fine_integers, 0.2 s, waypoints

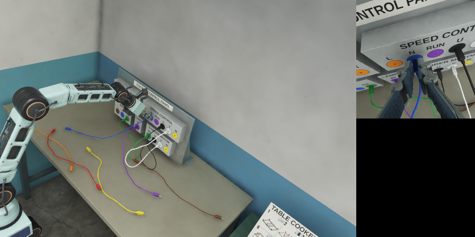R 727 -35 208, 70 -1 -71, 0 -100 1, 10. Base. Camera -175 -845 1072, 68 47 -57, 66 -72 20
72695,-3485,20802,28986,64,11881,1019,0,0,0

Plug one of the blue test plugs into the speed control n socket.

74294,-3489,20697,28815,57,12268,41,-9,0,0
